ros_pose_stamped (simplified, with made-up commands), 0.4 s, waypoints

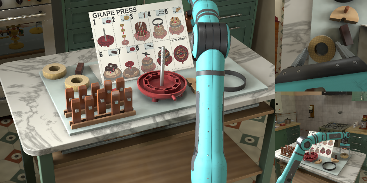R 646 -532 63, -46 -6 -89, -6 100 -3, 93. Camera -651 798 914, 69 -50 -52, -58 -81 1
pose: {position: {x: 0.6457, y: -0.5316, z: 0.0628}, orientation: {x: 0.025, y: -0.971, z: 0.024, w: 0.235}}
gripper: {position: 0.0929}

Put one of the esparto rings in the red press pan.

pose: {position: {x: 0.5787, y: -0.5273, z: 0.1857}, orientation: {x: 0.070, y: -0.971, z: 0.024, w: 0.225}}
gripper: {position: 0.0820}
